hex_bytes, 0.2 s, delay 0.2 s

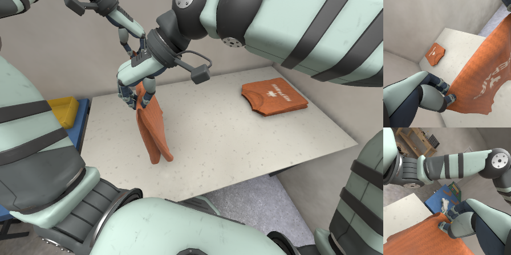R -118 216 209, -20 98 -6, -94 -21 -26, 3, tips 14 35 103, 16 51 105, 4 49 105, -11 46 103. L -178 213 412, -22 97 -6, -94 -22 -26, 2, tips 15 -35 102, 17 -49 105, 4 -49 104, -11 -45 103. Base. Head 15 56. Camera 607, 0 83 56, 100 0 0

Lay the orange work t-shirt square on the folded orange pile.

802807801800800800FFF800800800800800800800800800800800800803807801800800800FF18008008008008008008008008008008008008AB75B801800800
